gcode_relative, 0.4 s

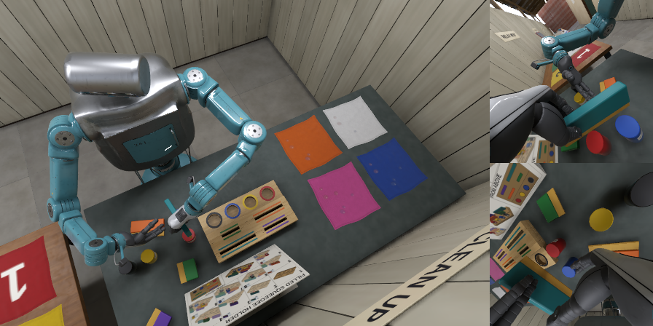R 445 -109 970, -19 98 -2, 3 -1 -100, 95, tips 15 -8 124, 21 101 126, 4 103 126. L 483 -30 988, 0 -2 -100, -18 98 -2, 14, tips 12 -32 124, 19 -60 126, 5 -61 125. Base. Camera 761 25 2016, -34 24 -91, 48 88 6

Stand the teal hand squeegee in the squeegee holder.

T1 G91 G1 X13.8 Y-18.8 Z0.3 A-5.9 B-8.7 C7.1 S95.0
T2 G91 G1 X6.2 Y10.3 Z-1.4 A-0.3 B0.2 C4.0 S0.0
T2 M100 (thumb) 1.5 0.0 0.0
